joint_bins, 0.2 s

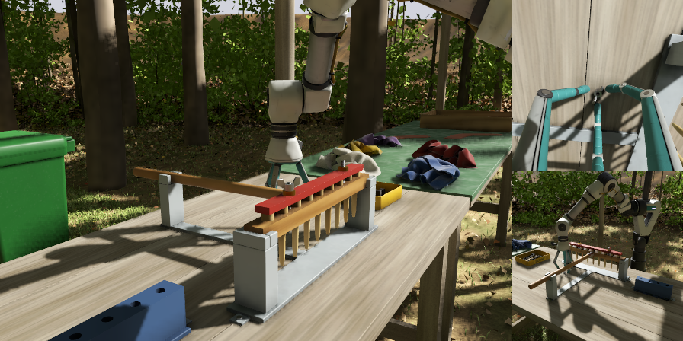R joints 136 40 114 93 46 43 -31, 268 -753 21, 0 0 -100, -25 97 0, 37, tips 0 -25 200, 22 12 199, -21 12 199. Torso joints 315. Base. Camera 636 206 369, -29 -93 -21, -95 30 -1

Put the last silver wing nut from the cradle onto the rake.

128 128 129 128 128 127 128 54 128 128 128 128 128 128 128 128 128 128 128 128 128
